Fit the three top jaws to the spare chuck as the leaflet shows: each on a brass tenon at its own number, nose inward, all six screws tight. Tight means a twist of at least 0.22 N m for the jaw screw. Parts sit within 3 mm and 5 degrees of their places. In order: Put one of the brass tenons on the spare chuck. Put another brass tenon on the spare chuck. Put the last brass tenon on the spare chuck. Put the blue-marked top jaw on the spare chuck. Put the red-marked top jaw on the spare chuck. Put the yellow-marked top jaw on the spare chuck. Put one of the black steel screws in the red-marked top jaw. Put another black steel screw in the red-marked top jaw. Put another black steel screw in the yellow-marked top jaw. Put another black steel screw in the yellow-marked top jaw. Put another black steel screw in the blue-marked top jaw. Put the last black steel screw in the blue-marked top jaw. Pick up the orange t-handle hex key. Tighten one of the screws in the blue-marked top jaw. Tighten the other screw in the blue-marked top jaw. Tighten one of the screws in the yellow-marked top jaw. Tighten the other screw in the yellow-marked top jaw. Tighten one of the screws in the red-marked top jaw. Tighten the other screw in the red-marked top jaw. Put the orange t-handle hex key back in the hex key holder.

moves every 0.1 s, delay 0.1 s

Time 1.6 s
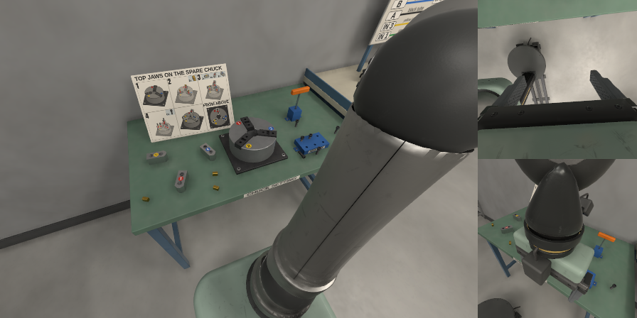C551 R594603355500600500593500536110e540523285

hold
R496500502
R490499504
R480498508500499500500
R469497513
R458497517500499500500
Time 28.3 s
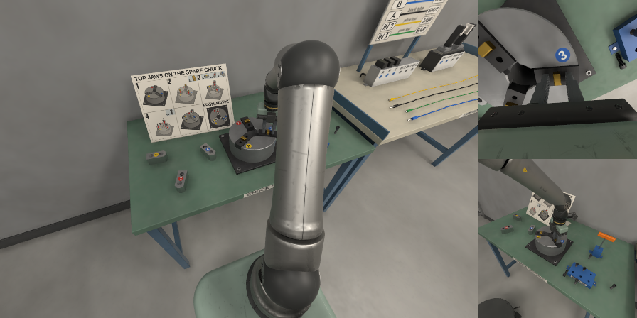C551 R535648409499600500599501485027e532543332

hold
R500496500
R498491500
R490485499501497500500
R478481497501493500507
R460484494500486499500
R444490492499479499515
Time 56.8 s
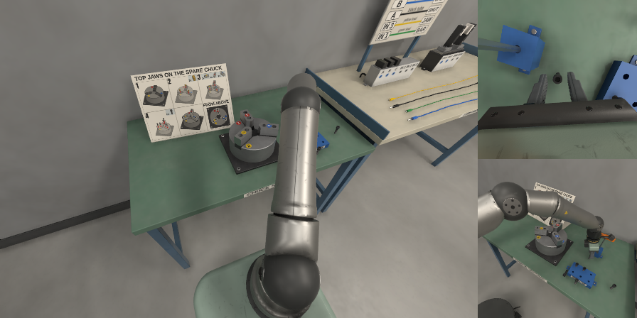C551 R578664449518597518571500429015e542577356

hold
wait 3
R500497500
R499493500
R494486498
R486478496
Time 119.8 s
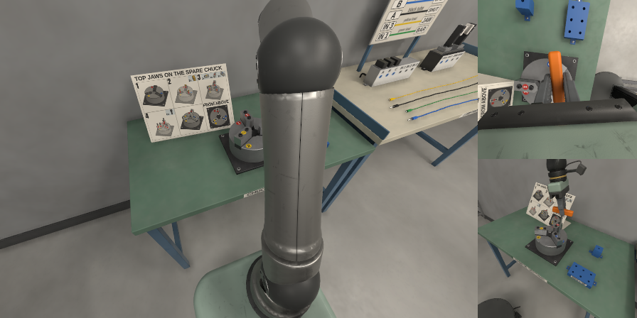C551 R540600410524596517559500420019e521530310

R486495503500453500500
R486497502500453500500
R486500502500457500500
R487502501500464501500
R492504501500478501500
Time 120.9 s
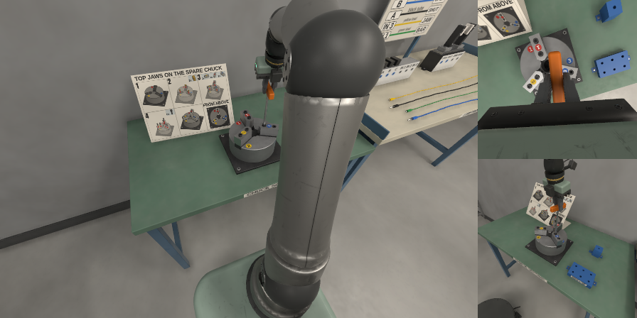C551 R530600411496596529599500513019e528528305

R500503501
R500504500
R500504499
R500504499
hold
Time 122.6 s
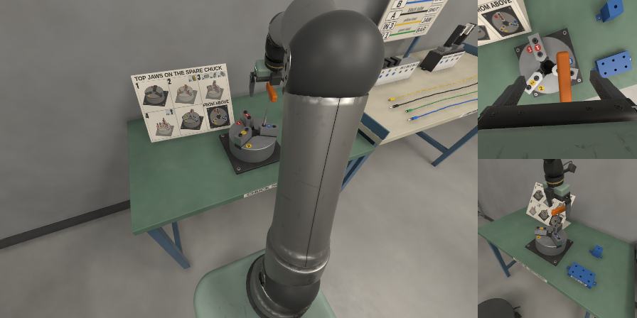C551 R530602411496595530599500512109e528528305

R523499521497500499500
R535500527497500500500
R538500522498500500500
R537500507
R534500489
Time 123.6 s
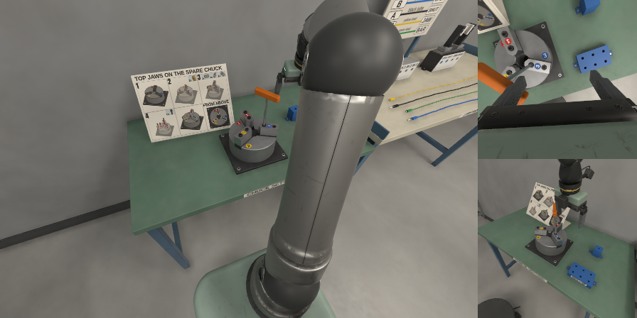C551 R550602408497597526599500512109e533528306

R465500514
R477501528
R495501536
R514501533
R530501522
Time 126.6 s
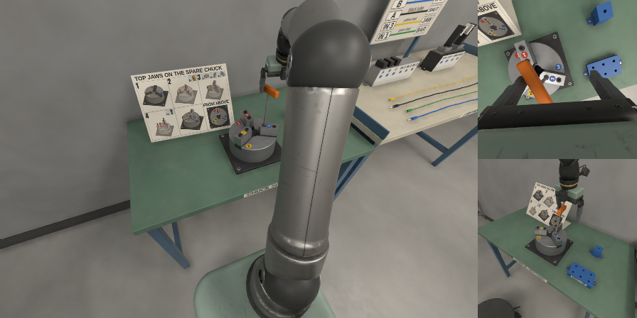C551 R541603420497597525599500513109e532533316

R529500477
R513500467
R494500464
R477500472
R466500487
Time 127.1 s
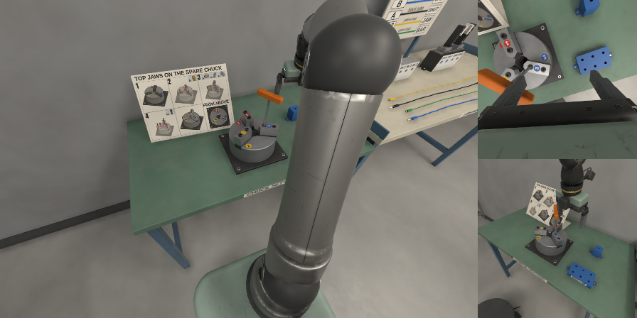C551 R551603408497597526599500512109e534528307

R465501507
R472501524
R488501534
R508501536
R510500523500500501481
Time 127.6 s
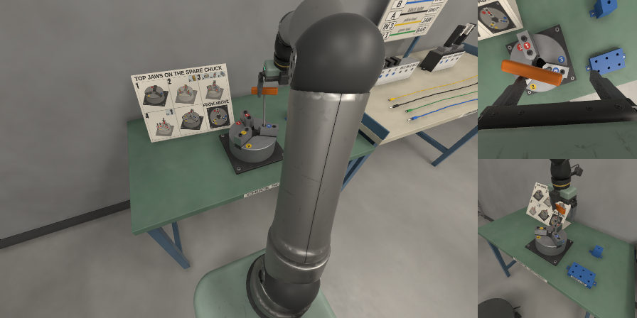C551 R537603416497597525599500513109e532532314

R493500500
R477500484501500500462
R474500480
R481500486
R491500493
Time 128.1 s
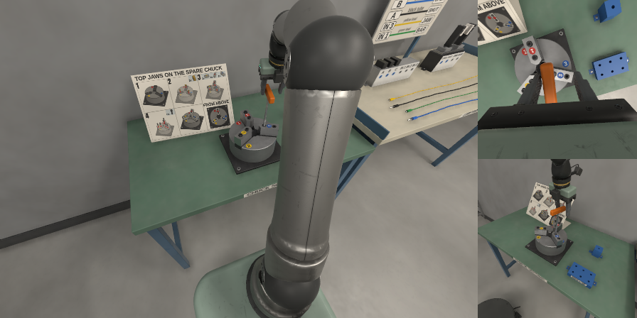C551 R532604414497597526599500513055e529530310

hold
hold
R500499500500500500460
R500500500500500500460
R500500500500500500460
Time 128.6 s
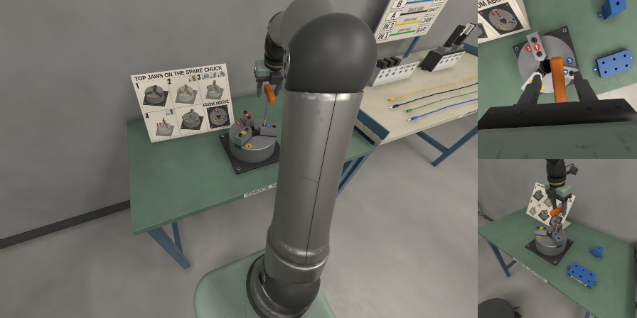C551 R530604413497597526599500513026e529529309

R500500500500500500474
hold
hold
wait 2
R501500501499507500500
R501500501499515500500
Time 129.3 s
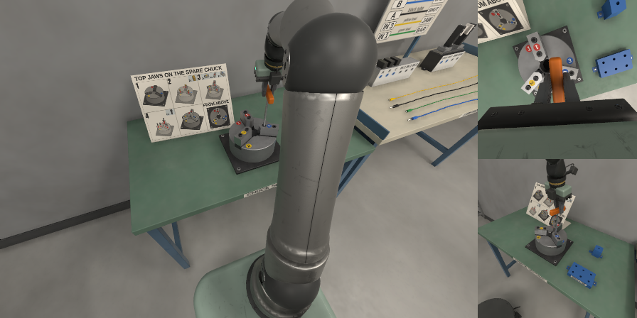C551 R530604413497597526599500513019e529529309

R502500501499518500500
R502500501499519500500
R502500501499519500500
R502500500500518500500
R502500500500512500500
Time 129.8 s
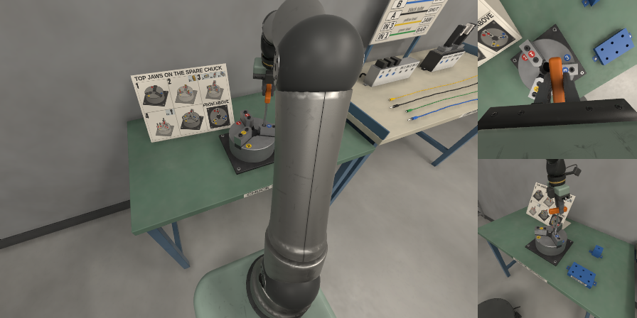C551 R530604413505597523598500479019e526530311

hold
hold
R500500500500497499500
R500499500500492499500
R500497500500493500500
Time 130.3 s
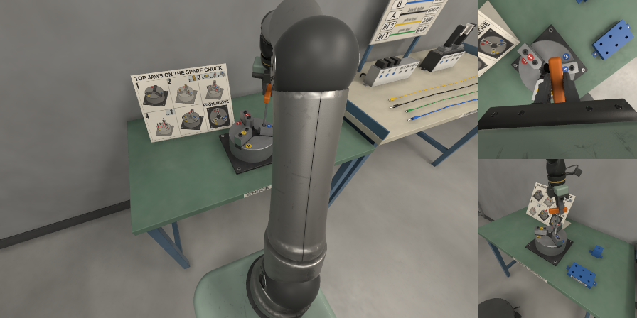C551 R531604413506597523597500475019e526530311

R500494500
R497488498
R491483495
R477480486
R462481477
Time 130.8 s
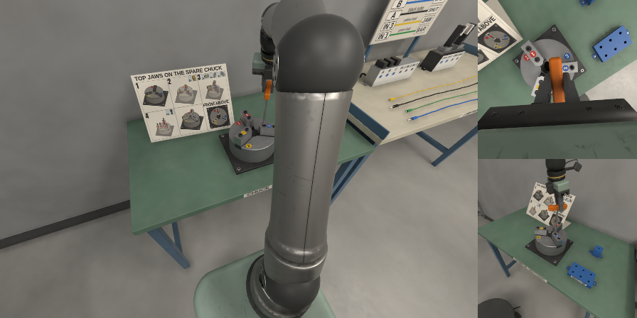C551 R528598412504597523598500481019e525528307

R453490471500501500500
R454501471
R467510480
R482513489
R493512496
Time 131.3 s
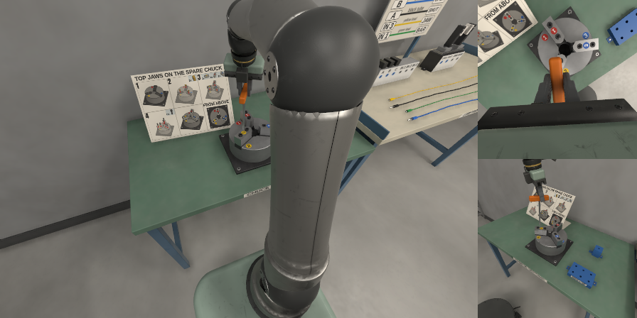C551 R508596399505597524598500480019e522525298

R498507498500500500500
R500503499
R500501500
hold
hold
R500501500
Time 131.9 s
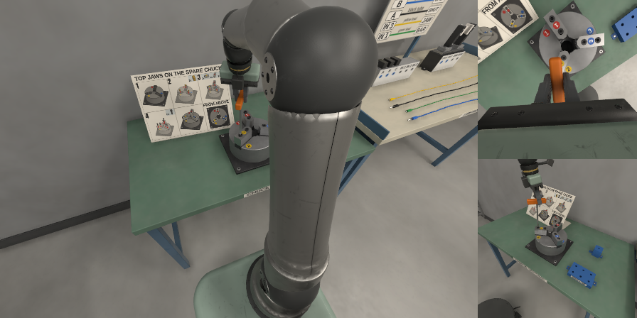C551 R506600398505597523598500480019e522525297

R500501500500501500500
R500503500
R500504500
R500504500
R499504500
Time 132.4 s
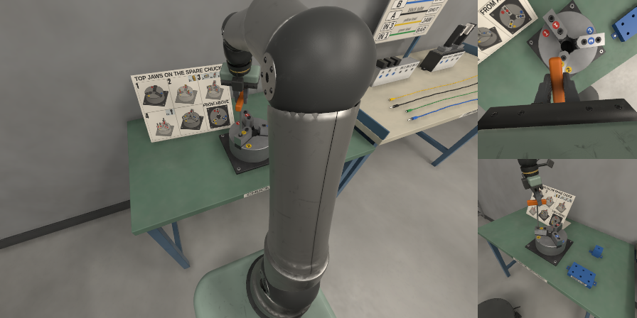C551 R506601398505597523598500480019e522525298

hold
R500501500
hold
hold
R500501500500500500540
R500501500500500500540
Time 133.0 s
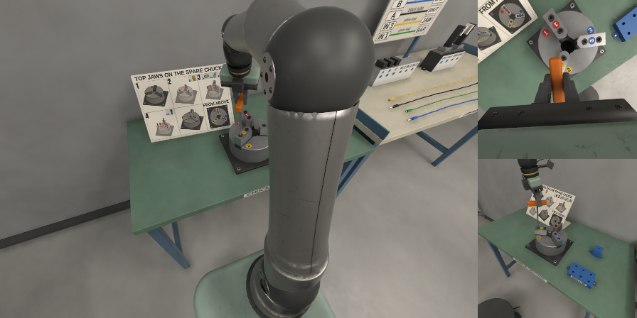C551 R506602398505597523598500480019e521525298

R500500500500500500540
R500500500500500500540
R500500500500500500540
R500500500500500500516
hold
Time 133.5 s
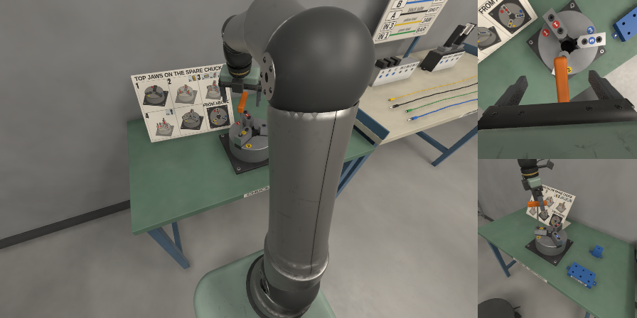C551 R506602398505597523598500480104e521525298

hold
R509499502
R527499507501500500500
R540499508502500500500
R543499505
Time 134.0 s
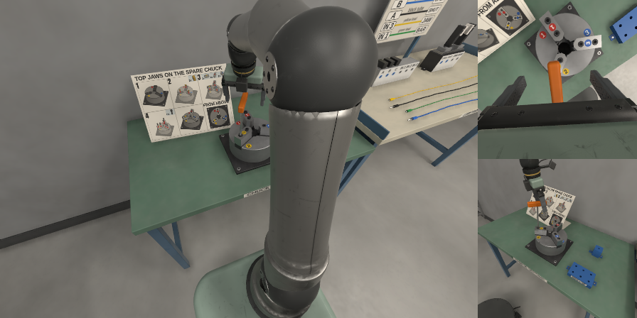C551 R511602399505597524598500480110e523525298

R537499494
R529500479
R514500467
R495500464
R478500472
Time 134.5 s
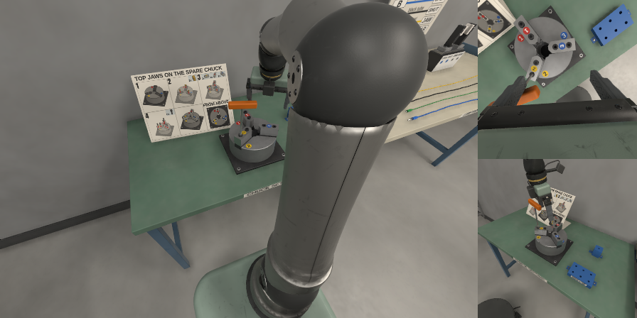C551 R528602392505597525598501480110e527523290

R466500487
R465501506
R472501524
R487501533500499500500
R506501536
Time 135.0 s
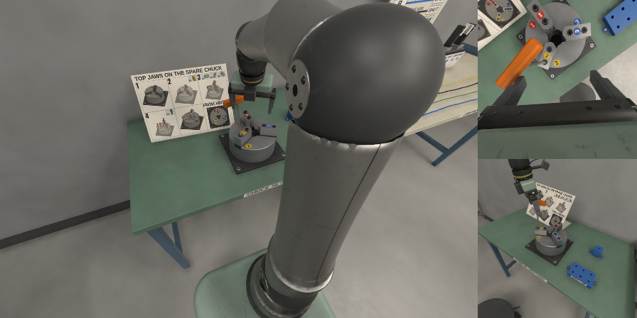C551 R513602390505597525598500479110e525523289

R524500527
R535500511
R535500491
R527500475
R510499466
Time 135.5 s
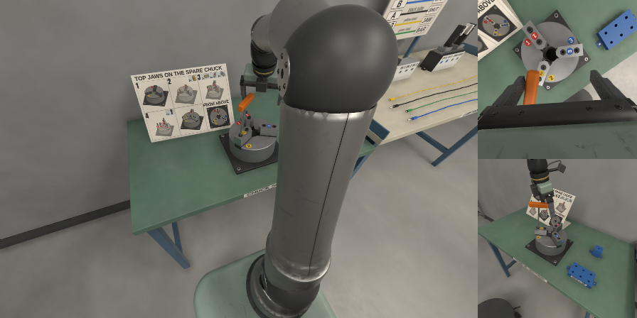C551 R526602397505597525598500480110e527524293

R491500464
R475501475
R465500492
R466500510
R474501526
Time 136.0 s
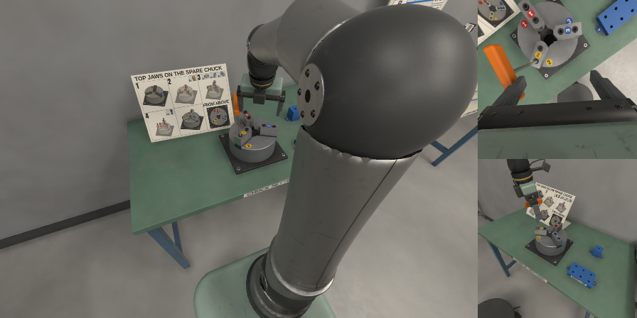C551 R519602385505596526598500480110e527522284

R492501535
R511501535
R527500523
R536500507
R534500488
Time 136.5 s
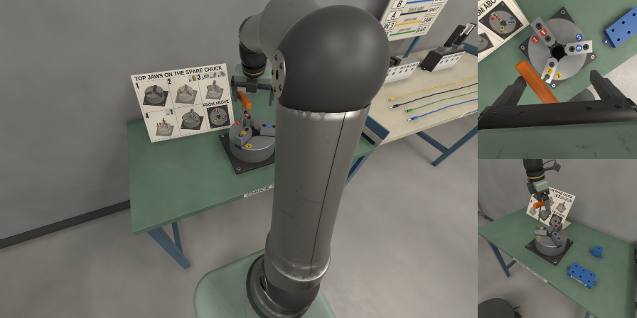C551 R518603400505597525598500480110e525525298

R524500472
R506499465
R487500466
R471501478
R464500495
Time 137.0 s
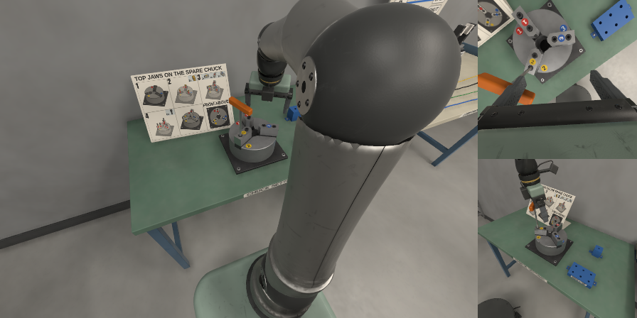C551 R525603387505596526598500480110e528522285

R467501514
R478501529
R496500535
R515500533
R530500521
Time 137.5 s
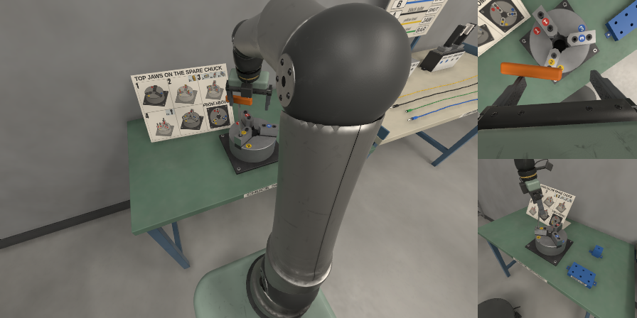C551 R513603395505597525598500480110e524524294

R537501503
R532500484
R520500469
R502500464
R483500468
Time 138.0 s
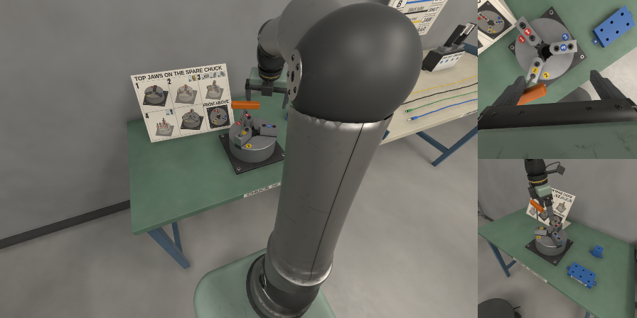C551 R528603394505597526598500480110e527523291

R469500482
R463500500
R469501518
R481501531
R500501535
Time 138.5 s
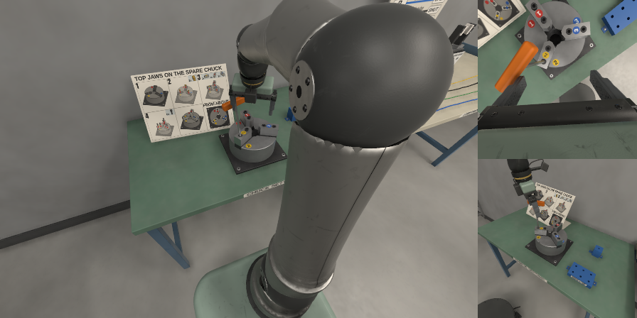C551 R514603389505597526598500480110e526523288

R520501531
R517500519500500500480
R493500503
R474500492500500500464
R470500489
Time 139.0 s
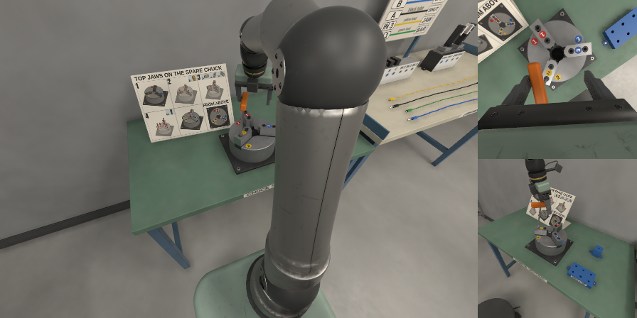C551 R515603401505597525598500480090e524526299

R477501492
R489500497
hold
R500500500
R500500500500500500460
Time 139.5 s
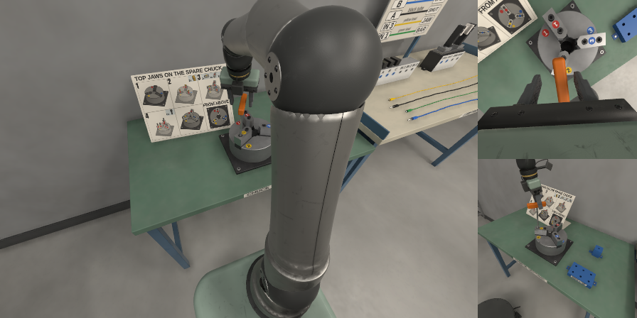C551 R506603397505597525598500480055e522525297

R500500500500500500460
R500500500500500500460
R500501500500500500481
hold
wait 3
R501501500500508500500
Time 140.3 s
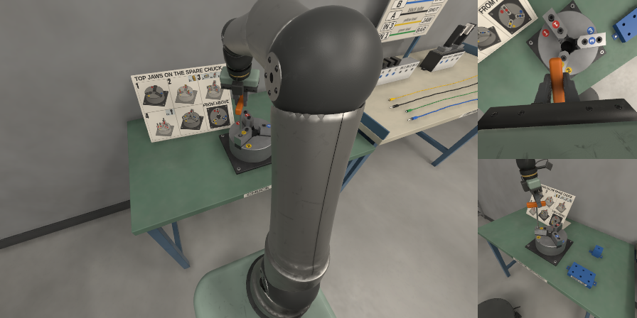C551 R506603397505597525598500480018e522525297

R502501500499516500500
R502500501499518500500
R503500501499519500500e500502507
R503500500499520501500
R503500500499518501500
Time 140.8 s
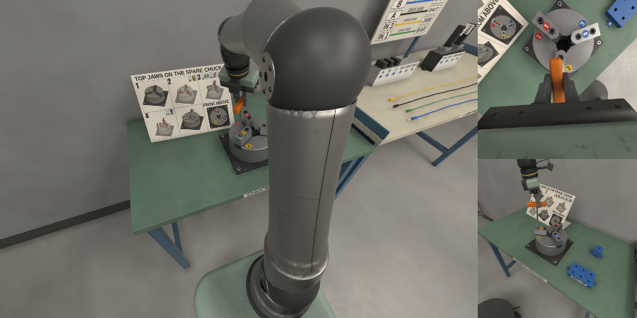C551 R506603398511597522590500457018e522526299

R502500500500512500500
hold
hold
R500500500500497499500
R500499500500492499500
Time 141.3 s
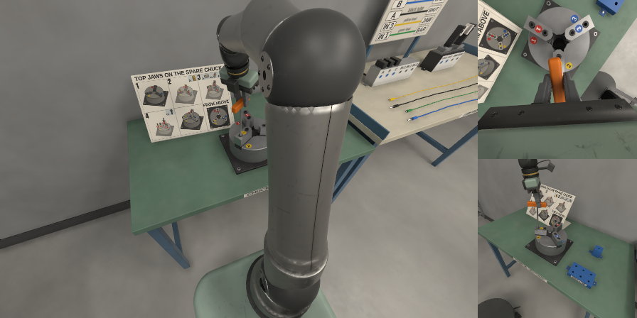C551 R507603398512597519583500444019e521526301

R500497500500493499500
R501493501500496500500
R504487506500493500500
R508485513500487500500
R510491518500480500500
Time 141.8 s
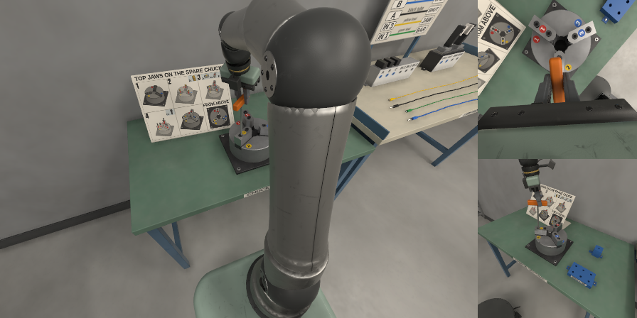C551 R508600399511597521589500455018e522526300

R512497520500476500500
R508502513500484500500
R503505505
hold
R500501500
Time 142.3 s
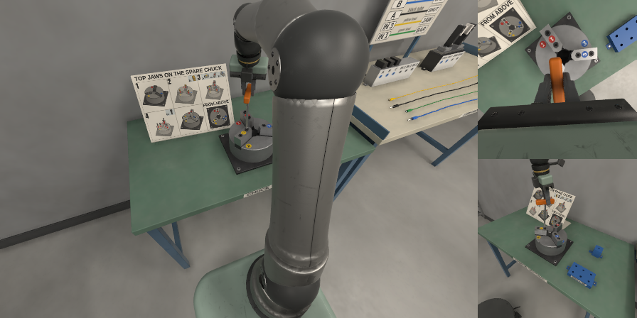C551 R512599406504597523598500482018e524528305

hold
hold
R500500500
R500501500500499500500
R500503500
R500504500
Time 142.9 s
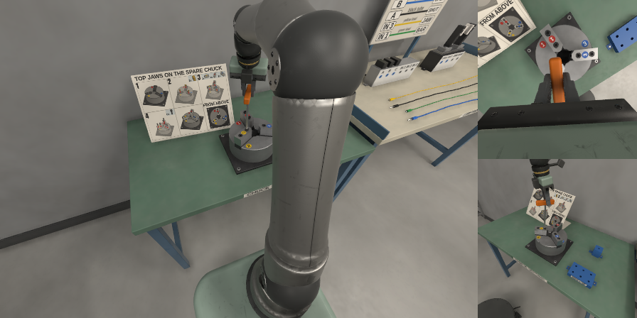C551 R512600406504597523599500483018e524528305

R500504500
R499505499
hold
hold
hold
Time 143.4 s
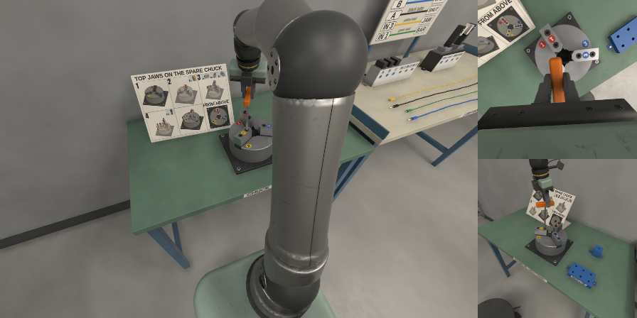C551 R512602406504597523598500483018e524528305

R500501500500500500540
R500501500500500500540
R500501500499500500540
R500500500499500500540
R500499500500500500540
R500499500500500500540
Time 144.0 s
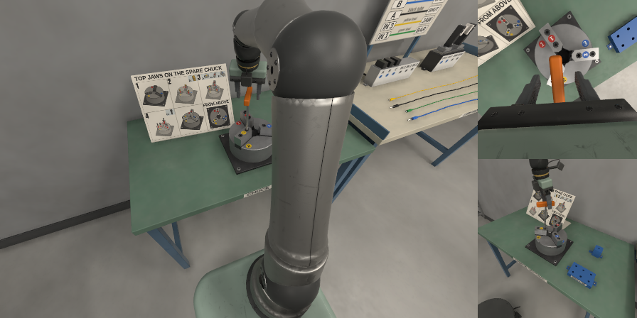C551 R512602406505597523598499483059e524528305

R500500500500500500520
hold
R503500501
R519499505502500500500
R535500509503501500500
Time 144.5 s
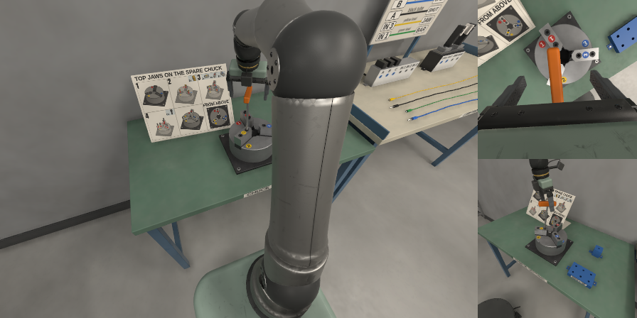C551 R512602406505597523599499483110e524528305

R542500507
R540500502
R534500487
R524500472
R504500464
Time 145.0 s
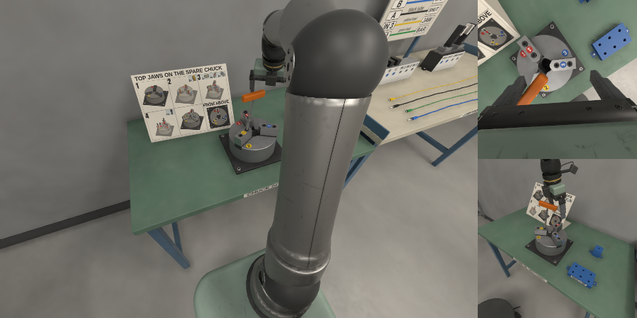C551 R532602407505597525598500482110e529527303

R487500466
R472500479
R464500495
R467501515
R477501529
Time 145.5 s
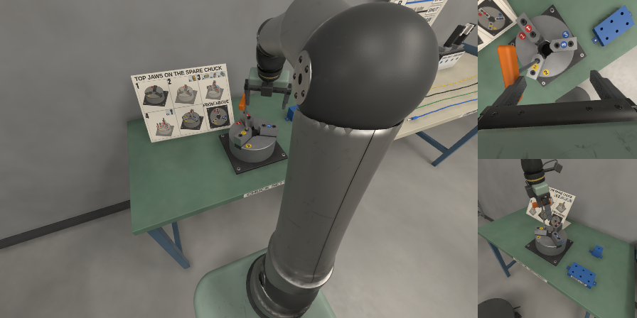C551 R524602394505596526598500482109e528523291

R496501536
R515501534
R530500520
R536500503
R532499483
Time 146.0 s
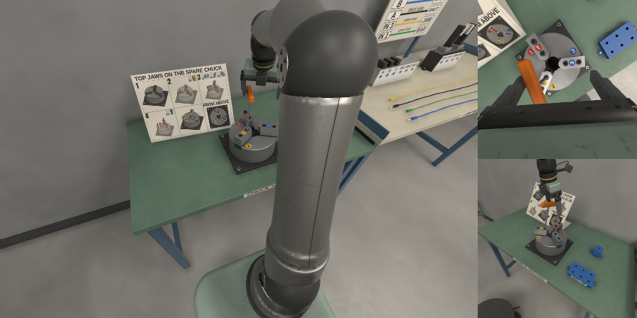C551 R527602409505597525598500482110e528528305

R521500469
R501500464
R483500468
R469500482
R464500499
